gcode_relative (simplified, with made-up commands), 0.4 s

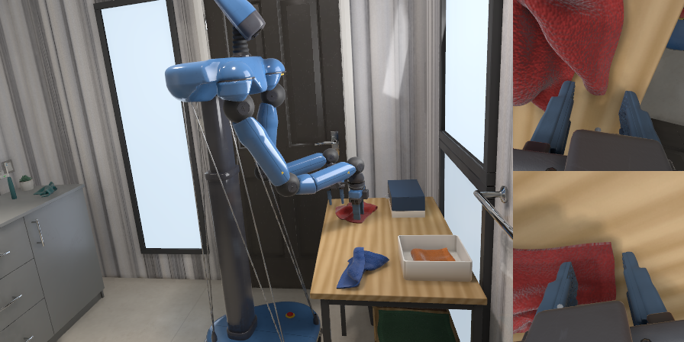R 450 113 40, 2 7 -100, -17 -98 -7, 46. L 331 270 42, 7 1 -100, -99 -15 -7, 46. Base. Camera 639 -1604 712, -34 91 -25, 94 32 -11

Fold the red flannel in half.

T1 G91 G1 X-0.5 Y-0.3 Z-3.1
T2 G91 G1 X0.1 Y0.0 Z-3.4 A0.0 B0.0 C0.0 S38.9
